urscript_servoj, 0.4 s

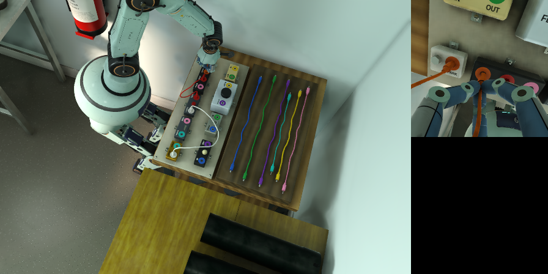R joints -27 -1 133 6 38 127, 257 177 870, -6 14 -99, -26 -96 -12, 0, tips 0 -8 146, 9 7 145, -5 3 145. Torso joints 158. Base. Camera 456 -778 2196, -7 43 -90, 95 31 8
servoj([-0.4669, -0.0163, 2.3179, 0.1042, 0.6552, 2.2114])
rq_move(254)
set_thumb([0.000, -0.008, 0.146])
set_index([0.009, 0.007, 0.145])
set_middle([-0.005, 0.003, 0.145])
set_torso([0.158])
set_base([0.000, 0.000, 0.0000])

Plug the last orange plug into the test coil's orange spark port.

servoj([-0.5138, -0.0112, 2.3131, -0.0110, 0.6576, 2.3489])
rq_move(255)
set_thumb([0.000, -0.003, 0.144])
set_index([0.004, 0.003, 0.143])
set_middle([-0.001, 0.001, 0.143])
